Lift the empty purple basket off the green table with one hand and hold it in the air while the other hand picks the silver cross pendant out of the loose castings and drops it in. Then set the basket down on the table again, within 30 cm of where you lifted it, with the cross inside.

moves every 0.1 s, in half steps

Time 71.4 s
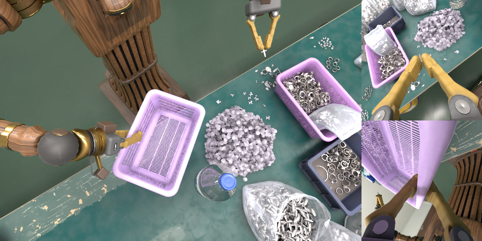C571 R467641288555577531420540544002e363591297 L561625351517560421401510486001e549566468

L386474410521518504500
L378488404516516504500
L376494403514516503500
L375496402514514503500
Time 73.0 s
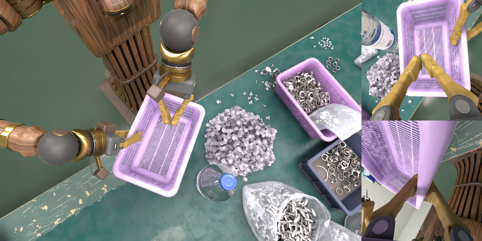C571 R467641287556577531420540544002e363591297 L490621290490583445402501520001e516561394

L460566473502504501500
L480578487
L490582497500502500500
L495584502
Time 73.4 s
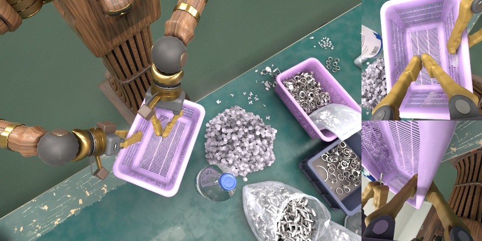C571 R467641287556577531420540544002e363591297 L486632286488584447403500522001e512568388

L497582505
L496572507
L497556505e494552481
L497534505
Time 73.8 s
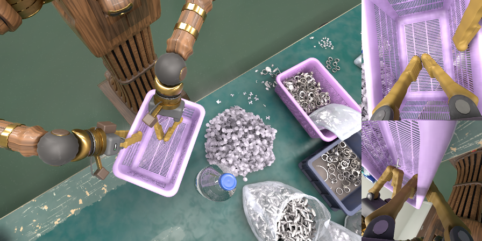C571 R467641287556577531420540544002e363591298 L486644286488584447403500523001e513574386

L497516505
hold
hold
hold
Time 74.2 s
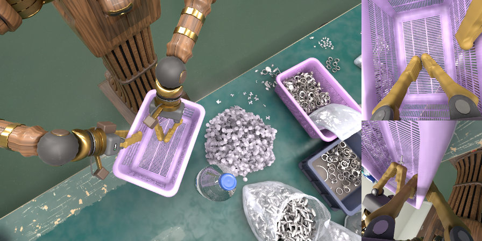C571 R467641287556577531420540544002e363591298 L486646286488584447403500523001e512574386

L497498505500500500520
hold
hold
hold
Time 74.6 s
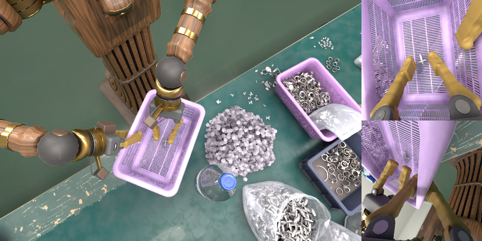C571 R467641287556577531420540544002e363591297 L486646286488584447403500523026e512574386

hold
L497488505
L495476504
L495448504
L495422504
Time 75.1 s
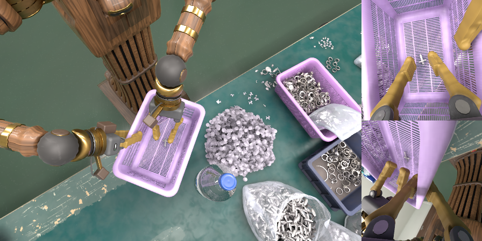C571 R467641287556577531420540544002e363591297 L486644286488584447403500523026e512573386

L501390507
L508372515
R493498501500502500500 L527376539
R488498496500506500500 L553398568
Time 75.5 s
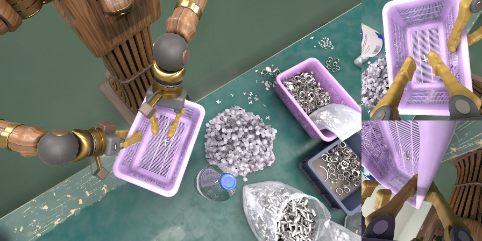C571 R467641287556577531420540544002e363591297 L487627287488584447403500522026e514565390

R476498490500512500500 L576428593
R463498481500520500500 L590452605
R444498469500528500500 L590468605
R430498457500536500500 L582478598e572498579
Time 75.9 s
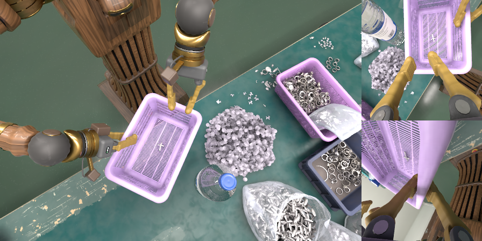C571 R463641285558577526424540551002e357591299 L500617301488584446403500523026e526557405

R416500448500544500500 L566486581
R410500443500548500500 L548490560
R406500438500550500500 L528494537
R405504436500552500500
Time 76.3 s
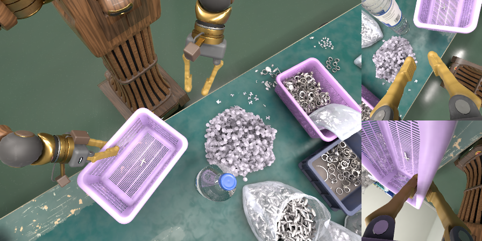C571 R450642276562577511438540568002e345592305 L509615311488584447403500523026e533555415

R408510435500552500500
R414516436500550500500
R427530445500542500500
R443548457500532500500
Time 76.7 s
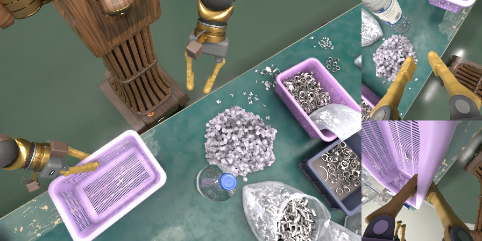C571 R437644265563577495459539582002e335594311 L510615312488584447403500523026e534555416

R462564474500522500500
R479572489
R490564497
R495552502
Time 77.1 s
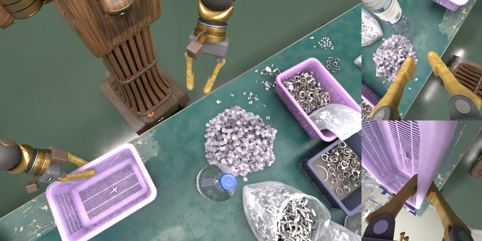C571 R432654262562577489466539586002e334596312 L510615312488584447403500523026e534555416

R498538504
R498528504
R498518504
hold
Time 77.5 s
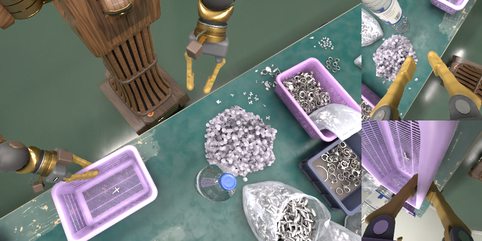C571 R432660262563577489467540586002e335597312 L510615312488584447403500523026e533555416

hold
hold
hold
R498502504502500501540
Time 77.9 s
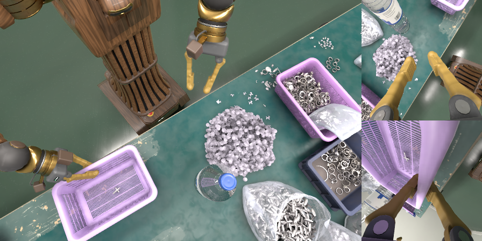C571 R432660262563577488467540585004e335597312 L510615312488584447403500523026e533555416

R498502504502500501540
R499498502502500501538
hold
hold
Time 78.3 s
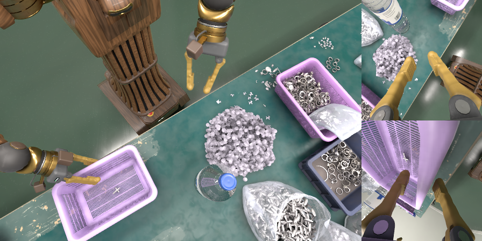C571 R432661262563577489467539586048e335597312 L510615312488584447403500523026e534555416

hold
R495496504
R491488504
R481476506
R467458508
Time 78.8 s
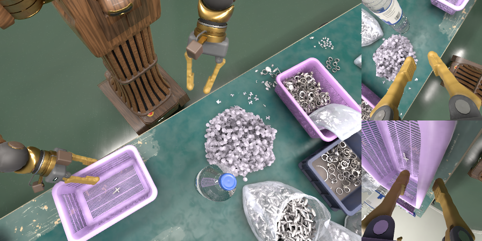C571 R431659262563577489467539586048e334597312 L510615312488584447403500523026e533555416

R453440512
R441418515
R436406515
R439404514
